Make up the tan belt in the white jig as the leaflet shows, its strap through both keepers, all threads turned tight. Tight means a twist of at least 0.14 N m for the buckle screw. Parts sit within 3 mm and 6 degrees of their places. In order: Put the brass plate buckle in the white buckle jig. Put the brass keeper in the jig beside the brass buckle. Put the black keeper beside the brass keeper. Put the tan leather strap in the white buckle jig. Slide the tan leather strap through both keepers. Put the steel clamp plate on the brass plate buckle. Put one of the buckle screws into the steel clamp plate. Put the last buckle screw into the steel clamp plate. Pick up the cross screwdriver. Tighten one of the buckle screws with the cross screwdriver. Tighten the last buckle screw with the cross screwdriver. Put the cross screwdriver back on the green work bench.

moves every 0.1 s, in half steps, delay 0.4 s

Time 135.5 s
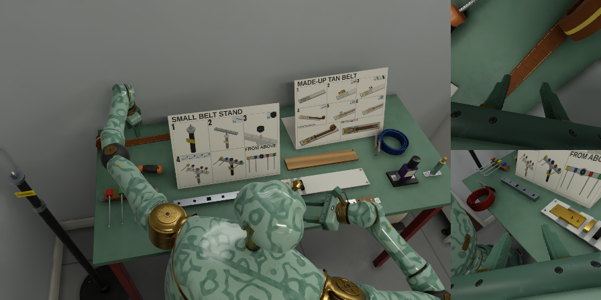C552 R571765393422553534540500592052e650748313 L413782494501600502437499577050e417729419

L518512502500516500500
hold
hold
hold
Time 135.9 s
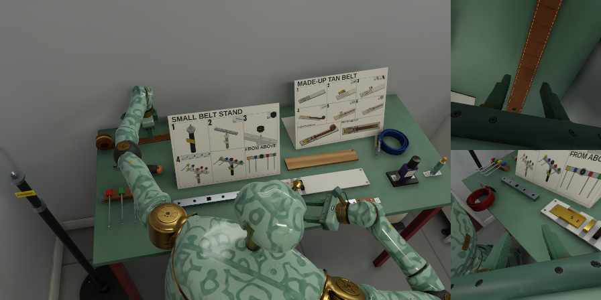C552 R571765393422553534540500592052e650748313 L426790497500600500471500596050e425732425

L500500500
L500506500
L502510498
L502510498
L500508498
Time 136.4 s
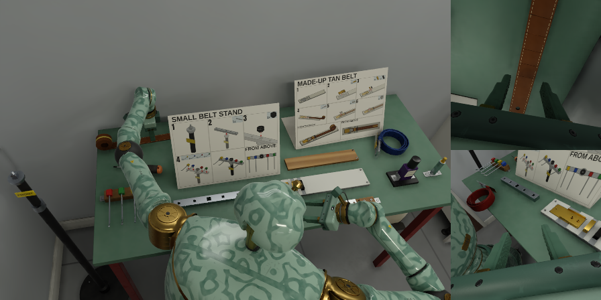C552 R571765393422553534540500592052e650748313 L428791497500600500476500597050e426733425

L500510500
L500510500
L500510500
L500508498
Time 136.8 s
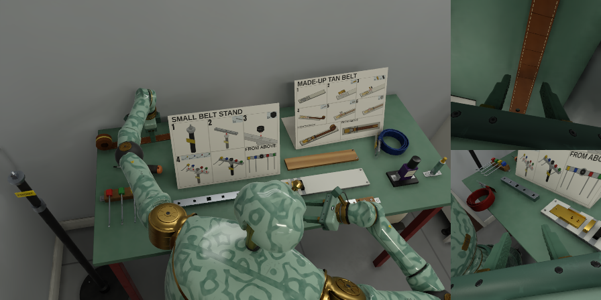C552 R571765393422553534540500592052e650748313 L428793497500600500475500597050e426733425

L500510498
L498510498
L500510500
L500510500
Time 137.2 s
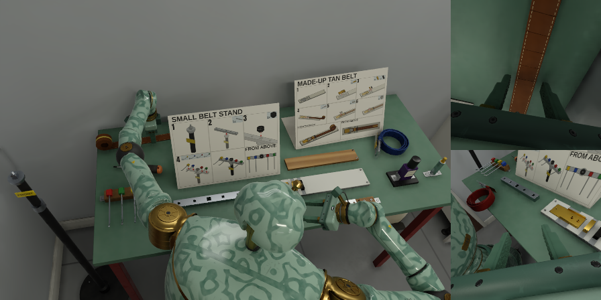C552 R571765393422553534540500592052e650748313 L428795497500600500475500597050e427735425

L500510500
L500498500
L500498498
hold
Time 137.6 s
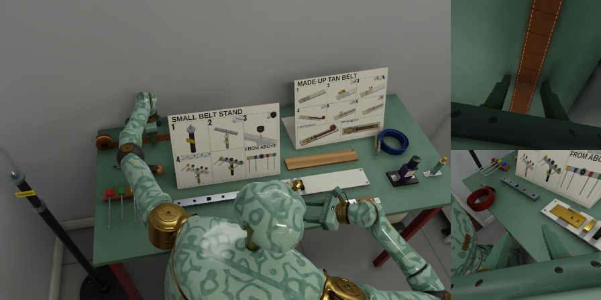C552 R571765393422553534540500592052e650748313 L428797497500600500475500597050e427736425

hold
hold
hold
hold
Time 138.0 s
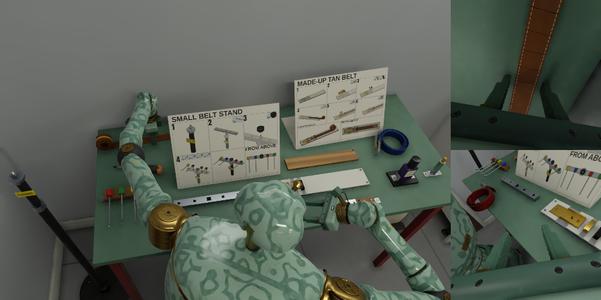C552 R571765393422553534540500592052e650748313 L428798497500600500475500597050e427736425

L498498500500500500460
L498498500500500500460
L500498500500500500460
L500498498502500500490
L500498498502500500490
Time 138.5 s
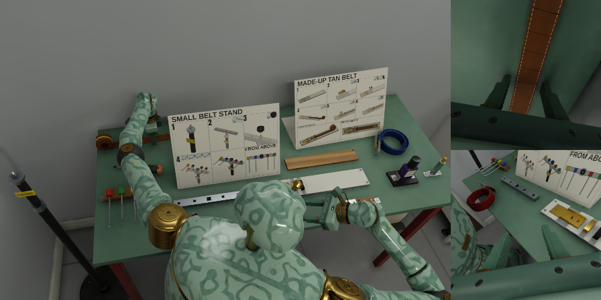C552 R571765393422553534540500592052e650748313 L428798497500600500475500597050e427736425

L500498498500500500490
hold
L500500500
hold
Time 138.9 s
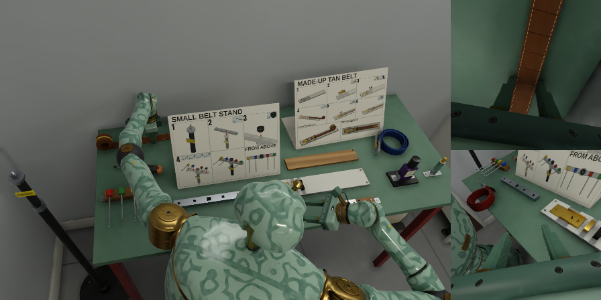C552 R571765393422553534540500592052e650748313 L428797497500600500475500597035e426736425

hold
hold
L498490498
L496480498
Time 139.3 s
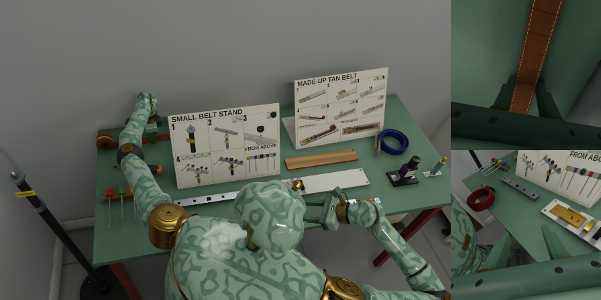C552 R571765393422553534540500592052e650748313 L428797497500600500475500597035e427736425

L492464497
L490446495502500500500
L483428491504500500500
L477414488506500503500
L471408484508500503500
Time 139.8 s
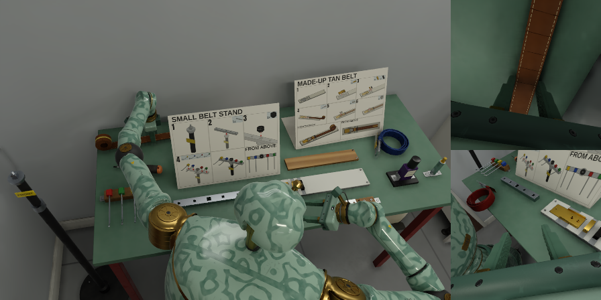C552 R571765393422553534540500592052e650748313 L427795497500600500475500597035e426735425

L468408479508500503500
L460410475506500501500
L454414472506500501500
L450418470508500503500
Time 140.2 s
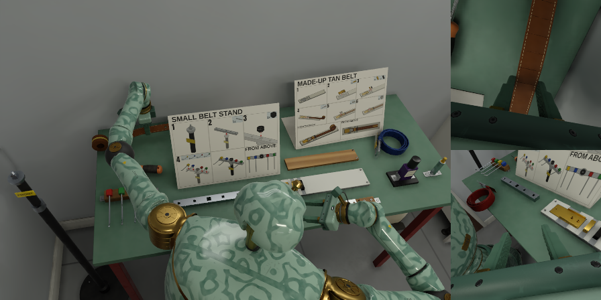C552 R571765393422553534540500592052e650748313 L423779495499600504475496597035e420729422

L446424469508500503500
L446432469506500503500
L446440471504500502500
L452450474
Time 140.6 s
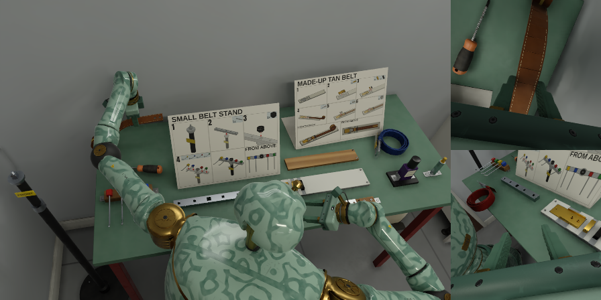C552 R571765393422553534540500592052e650748313 L414760490498600510475490596035e412722415

L460460479502500502500
L471470485
L483482491
L492492495
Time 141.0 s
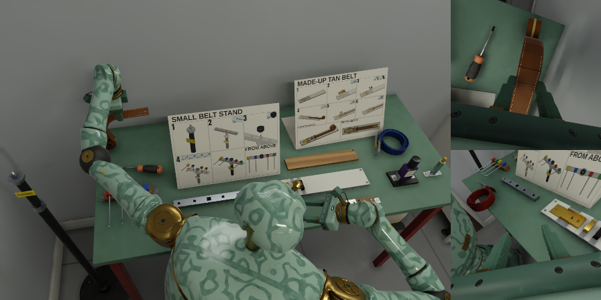C552 R571765393422553534540500592052e650748313 L402745482497599514475486596035e405718408

hold
hold
L500498498502500500500
hold
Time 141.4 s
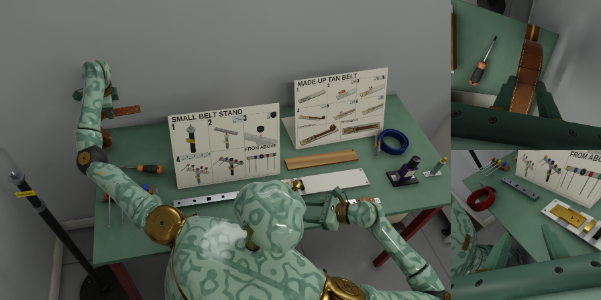C552 R571765393422553534540500592052e650748313 L398741480496599515476485596035e405717407

hold
R500498498 L500496500
R500490498e498496498 L500488500e502490502
R500474498e494486497 L498472498e502478500
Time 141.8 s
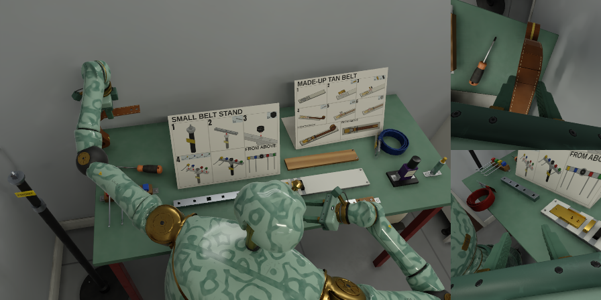C552 R571765393422553534540500592052e650748313 L398741480496599515476484596035e404717407

R498458498e490474497 L498458496e502466498
R498448498e490464497 L500446496e506454501
R498446498502500500500e492460497 L500444498e506450501
R500454500e492464497 L500454500e504456498
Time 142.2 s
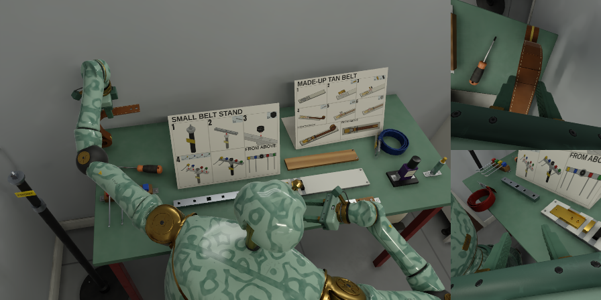C552 R571763393422553534540500592052e650748313 L397739480496599515476484596035e405716407

R502460500e492464497 L500458500e504458498
R500462498e492464497 L500460500e504460498
R500462498e492464497 L500460498e504460498
R500462500e492464499 L500460500e504460498
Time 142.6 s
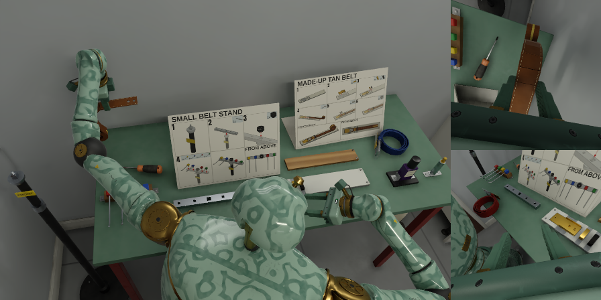C552 R571752393422553535540499592052e648741313 L397728480496599515476484596035e406707407

R500464500498500500500e492466499 L500462502e504458498
R500474500e490470497 L500474500e500464496
L502488500
hold
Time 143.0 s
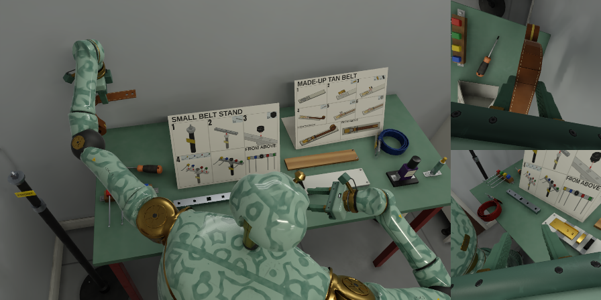C552 R571744393422553534540499592052e646733312 L397720480496599515476484596035e407698407

hold
hold
hold
R500498498
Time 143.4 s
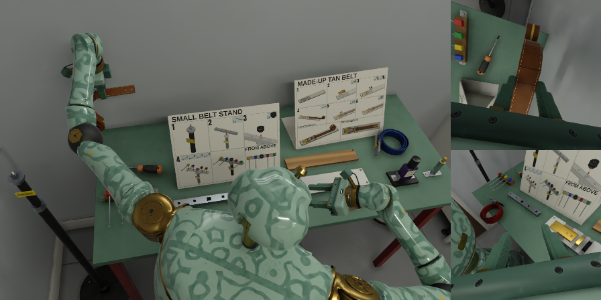C552 R571740393422553534540500592052e644727311 L397716480496599515476484596035e407691406

B501496502
B504488506
B507480510
B509472514
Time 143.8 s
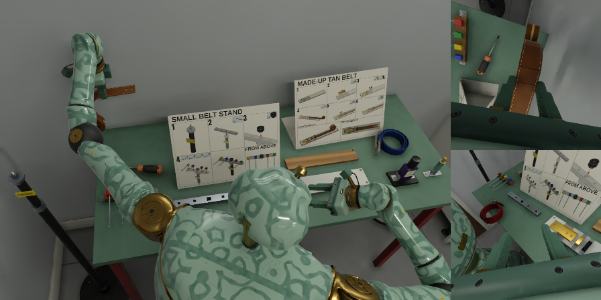C552 R571740393422553534540500592052e644727312 L398715480496599515476484596035e407691406

L504496498500500502500 B511465518
B514458522
B517452525
L502498500 B519445528
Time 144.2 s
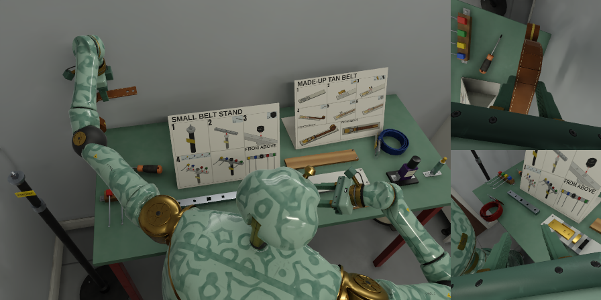C552 R575740394422553532538500592052e649727313 L400716477496599515473484595035e411691404

B520441529
B522437531
B523436533
B523434534
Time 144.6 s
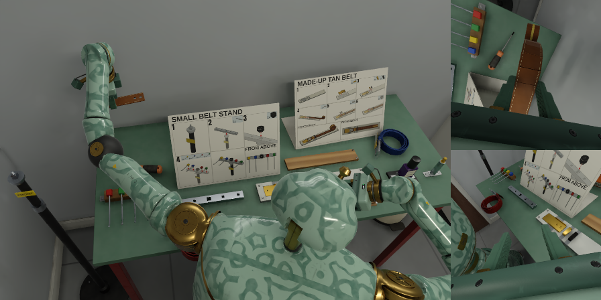C552 R590740396420553527532500595052e668727320 L409716467495599515467484593035e424691396

B523433534
B523433534
B523435533
B522438532
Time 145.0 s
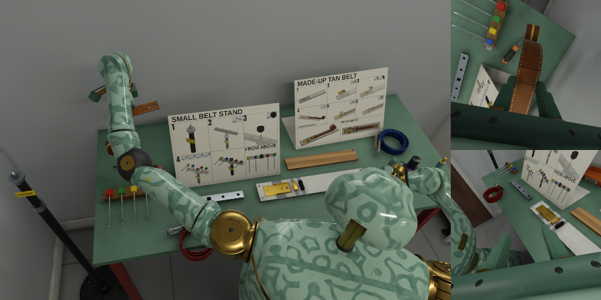C552 R610740401417553519522500597052e694727333 L424716455493599514458484590035e445691385

B520442530
B518446527
B516452524
B514458521
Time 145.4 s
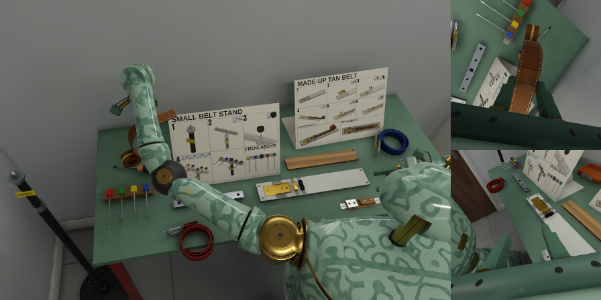C552 R634740409416553510511500599052e728727353 L443715442492599513449484584035e473691374

B512466517
B509473514
B506481510
B503489505
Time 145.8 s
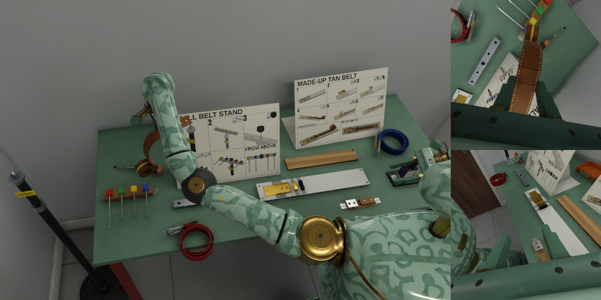C552 R647740415415553504505500600052e743727364 L454715435491599513443484581035e488691370

hold
hold
hold
hold
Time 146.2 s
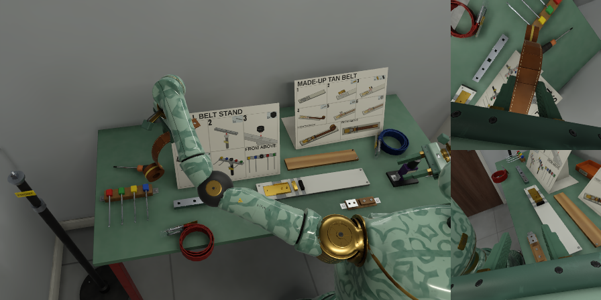C552 R655740419415553501501500600052e754727373 L461715431490599512440484578035e499691367

hold
L512498499500502500500
L522500500500506500500
L536502499498510502500
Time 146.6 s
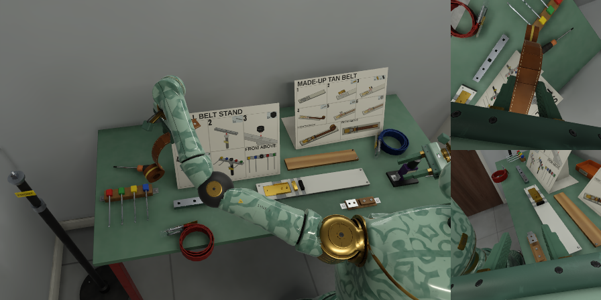C552 R654740419415553501501500600052e754727373 L460716431490599512440484578035e499691367

Re500500500 L550504500496512502500e492500479
L572506500496518500500e492496477
L590506500494524497500e496498480
L609506497490532495500
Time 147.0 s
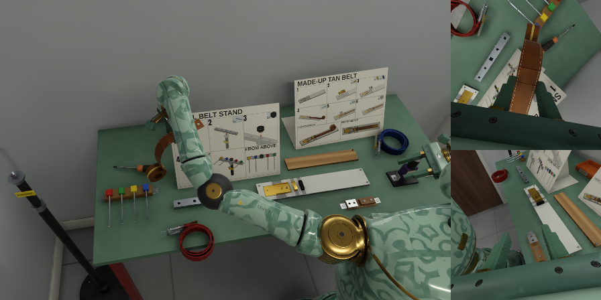C552 R654740419415553501501500600052e754727373 L464716431490599512442484580035e498692366

L619506496488536495500
L623506492487542493500
L623506488487546493500
L622504484491548493500
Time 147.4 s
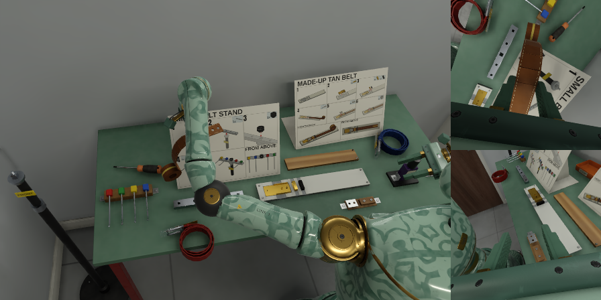C552 R654740419415553501501500600052e754727373 L480717432492599510455487589035e497692361

L622502480492552495500
L621500474494556496500
L617500472496558498500
L609500471498558498500
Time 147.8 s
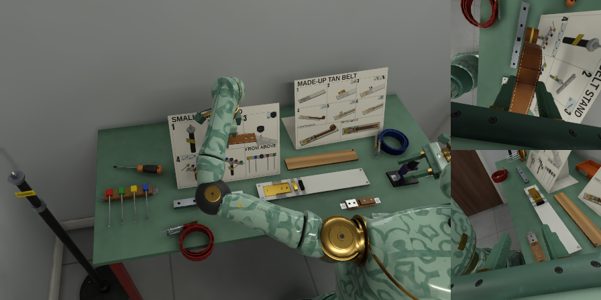C552 R654740419415553501501500600052e754727373 L510719430498600502489497599035e497692363

L605500473498560498500
L598500476498560498500
L590500482500560498500
L585502487500560498500
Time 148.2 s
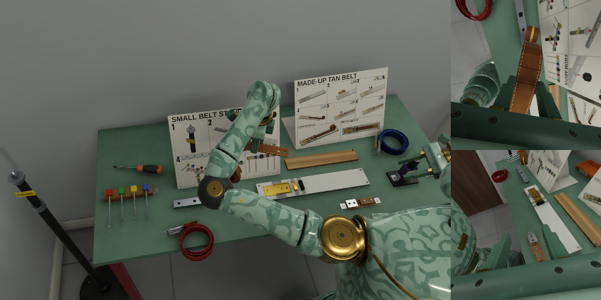C552 R654740419415553501501500600052e754727373 L532719425499600500526500597035e498692366

L581504491498560498500e526488546
L577504496498560500500
L572502500500560498500
L570504504500560498500
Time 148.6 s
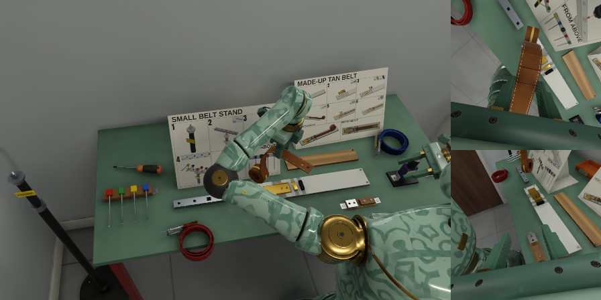C552 R654740419415553501501500600052e754727373 L552720420499600501565500576035e502691373

L568504508500560498500
L565504512500560500500
L563502515502560500500
L563502517502558498500
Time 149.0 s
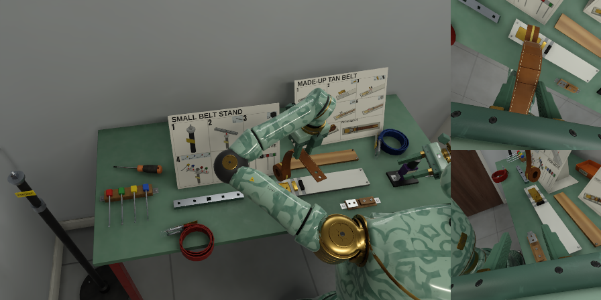C552 R654740419415553501501500600052e754727373 L568721420500600500592500540035e508689384

L563504519500560498500
L562504523500560498500
L566502528502558498500
L570502530502558500500
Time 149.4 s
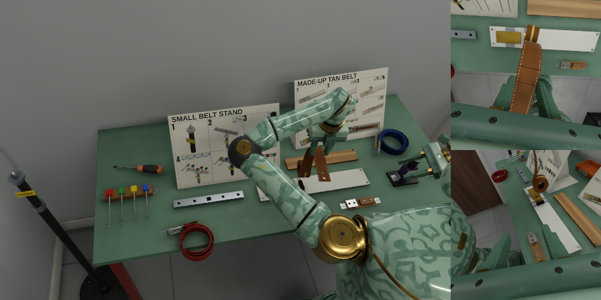C552 R654740419415553501501500600052e754727373 L582722423500600500600500496035e517686393

L572500532502558500500
L575500537500558498500
L579502539500558498500
L583502539502556498500
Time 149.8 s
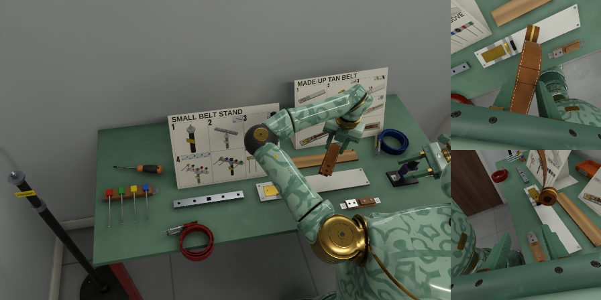C552 R654740419415553501501500600052e754727373 L596723428500600499588500453035e529684402

L583502539502552498500
L579502537502546498500
L574502532502540498500
L568504530502532498500
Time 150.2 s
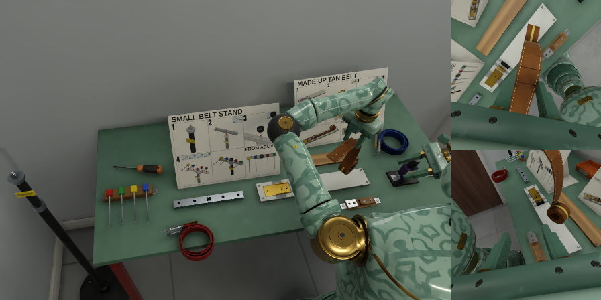C552 R654740419415553501501500600052e754727373 L613724436499600499560499420035e544681409

L564508526502528498500
L558512521502520498500
L555518517502510498500
L545528512
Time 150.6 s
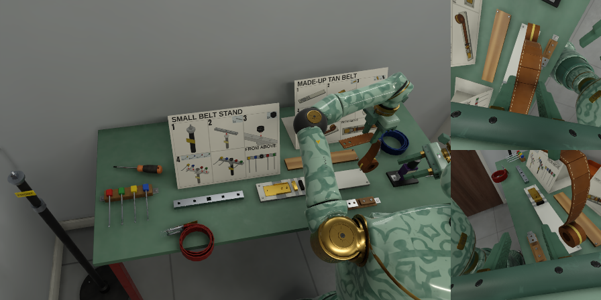C552 R654740419415553501501500600052e754727373 L629725444499600499531499405035e563678413

L534536507
L516542503
L498546498
L484548495e475540510
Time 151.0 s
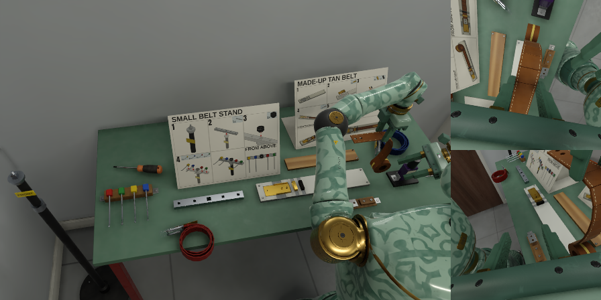C552 R654740419415553501501500600052e754727373 L643730448500600499518500402035e580681413

L474546494e467536509
L462542493
L453542490
L445552487
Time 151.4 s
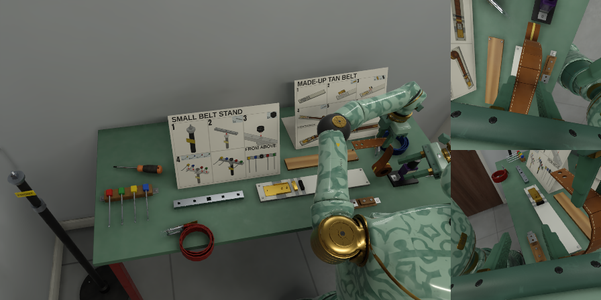C552 R655740419415553501501500600052e754727373 L644738448500600500519500402035e581685414

L443566489
L443576489498502500500
L447582489
L453586490
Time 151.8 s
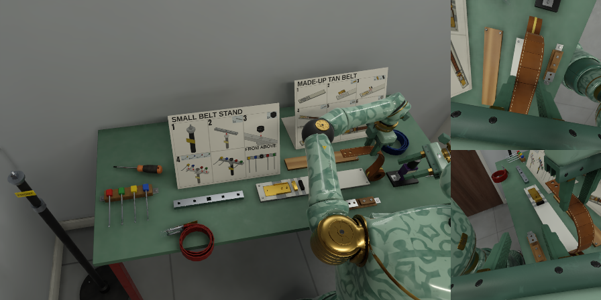C552 R654740419415553501501500600052e754727373 L634750446500600500519500402035e568694416

L459590490
L467588491
L474584494
L484572497e491550489
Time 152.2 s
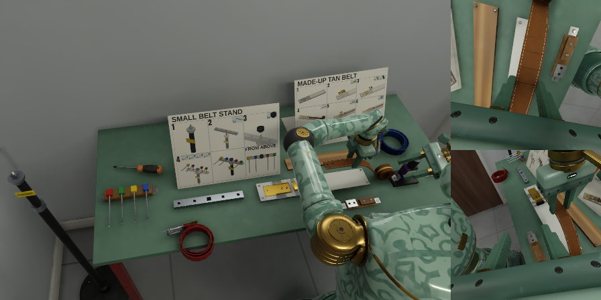C552 R654740419415553501501500600052e754727373 L624766445500600500518500402035e559701415

L490558497
L496540498
L498524498
L500510498
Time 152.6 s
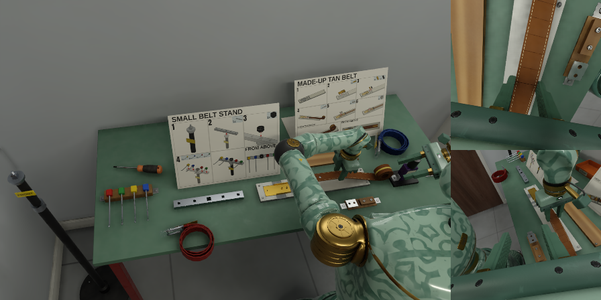C552 R654740419415553501501500600052e754727373 L617784443500600499518499402035e554712413

hold
L500500500
hold
hold
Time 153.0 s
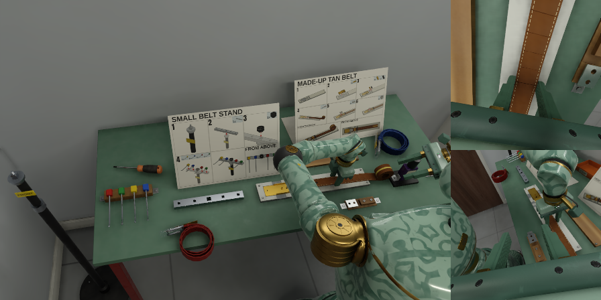C552 R654740419415553501501500600052e754727373 L616793443500600500518500402035e554719412

L498500502
L497504506
L497506506
L498506502
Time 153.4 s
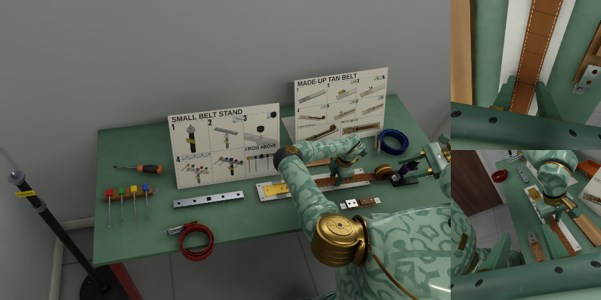C552 R654740419415553501501500600052e754727373 L616793443500600500518500402035e554719412

L498508500
L498510500
L500498500
hold
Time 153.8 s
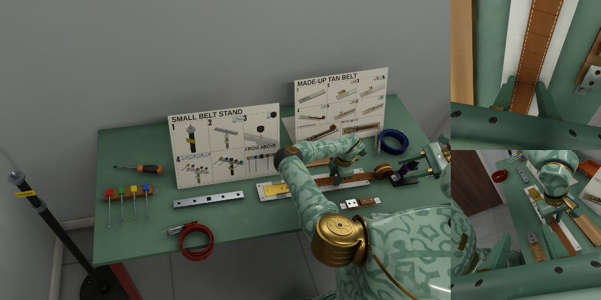C552 R654740419415553501501500600052e754727373 L616793444501600500518500402035e554720412

hold
hold
hold
hold
